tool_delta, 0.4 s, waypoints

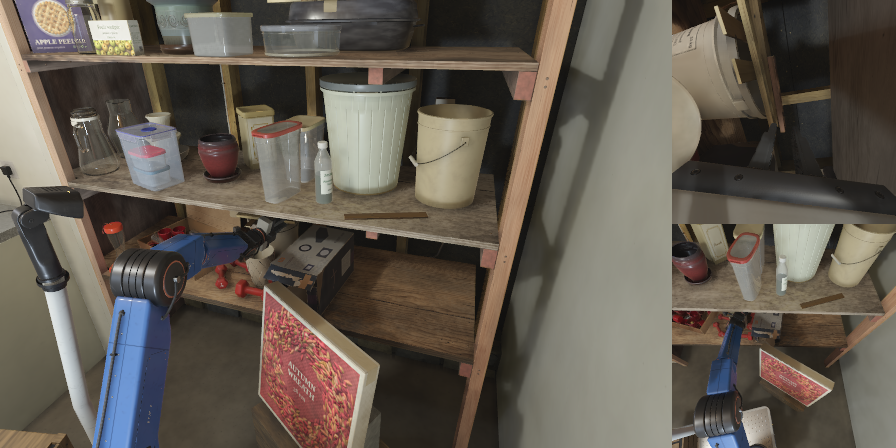R -218 712 1370, 44 11 89, 31 -95 -4, 27. Camera 1567, -1 47 88, 100 1 0

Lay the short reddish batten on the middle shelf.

R471502545496491465500
